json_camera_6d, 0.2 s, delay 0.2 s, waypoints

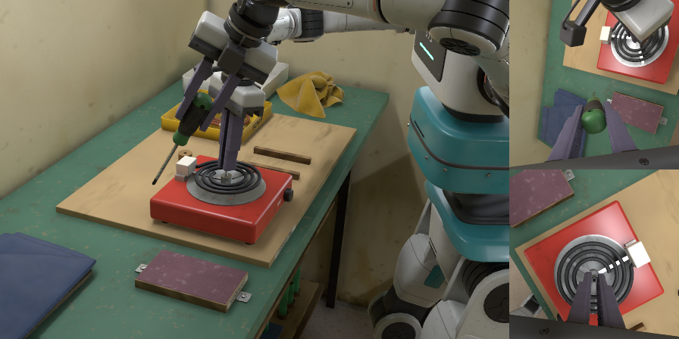R -54 -14 1302, -13 90 41, -52 -42 74, 10. L -100 -87 1090, -48 70 53, 87 43 24, 33. Base. Camera 714, 4 -89 -46
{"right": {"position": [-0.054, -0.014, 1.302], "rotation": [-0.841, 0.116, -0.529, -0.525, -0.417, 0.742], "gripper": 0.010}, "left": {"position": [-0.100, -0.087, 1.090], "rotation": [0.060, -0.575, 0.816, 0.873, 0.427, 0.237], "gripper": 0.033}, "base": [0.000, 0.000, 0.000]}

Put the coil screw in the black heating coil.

{"right": {"position": [-0.055, -0.004, 1.308], "rotation": [-0.841, 0.107, -0.530, -0.521, -0.419, 0.743], "gripper": 0.000}, "left": {"position": [-0.100, -0.087, 1.090], "rotation": [0.060, -0.575, 0.816, 0.872, 0.428, 0.237], "gripper": 0.000}, "base": [0.000, 0.000, 0.000]}
